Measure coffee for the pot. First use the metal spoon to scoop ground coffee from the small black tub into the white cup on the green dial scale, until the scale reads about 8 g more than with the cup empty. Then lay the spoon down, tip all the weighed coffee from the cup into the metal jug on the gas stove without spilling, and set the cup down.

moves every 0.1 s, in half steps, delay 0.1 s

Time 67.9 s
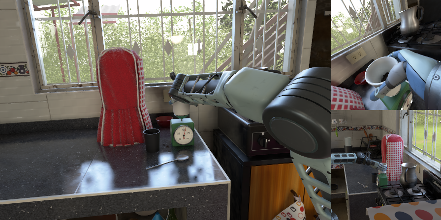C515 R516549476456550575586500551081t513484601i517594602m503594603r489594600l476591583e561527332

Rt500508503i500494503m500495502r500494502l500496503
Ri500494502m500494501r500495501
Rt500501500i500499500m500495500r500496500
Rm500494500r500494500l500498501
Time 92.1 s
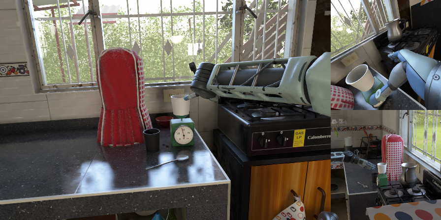C515 R531540450455550574586501551081t512478597i517600599m503601599r489602595l477596580e588522313

hold
hold
hold
hold
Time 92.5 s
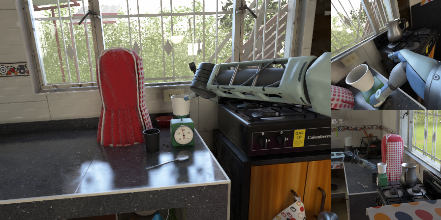C515 R531540450455550574586501551081t512478597i517600599m503601599r489602595l477596580e588522313

hold
hold
hold
hold
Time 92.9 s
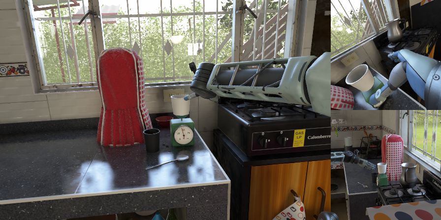C515 R531541450455550574586501551081t512478597i517600599m503601599r489602595l477596580e588522313

hold
hold
hold
hold
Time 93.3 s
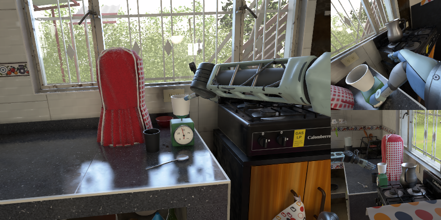C515 R531541450455550574586501551081t512478597i517600599m503601599r489602595l477596580e588522313

done
